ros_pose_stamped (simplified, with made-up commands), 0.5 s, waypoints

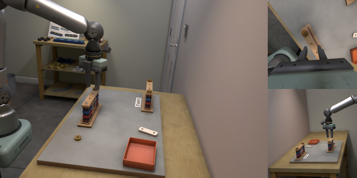R 101 -388 150, 0 0 -100, -43 -90 0, 36. Base. Camera -752 -579 501, 93 2 -38, 5 -99 8
pose: {position: {x: 0.1012, y: -0.3884, z: 0.1502}, orientation: {x: -0.975, y: 0.221, z: 0.001, w: 0.001}}
gripper: {position: 0.0357}
base: {forward: 0.0000, left: 0.0000, turn_left: 0.000}

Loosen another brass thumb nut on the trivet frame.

pose: {position: {x: 0.1567, y: -0.3899, z: 0.1385}, orientation: {x: -0.872, y: 0.489, z: 0.001, w: -0.001}}
gripper: {position: 0.0387}
base: {forward: 0.0001, left: 0.0000, turn_left: 0.000}
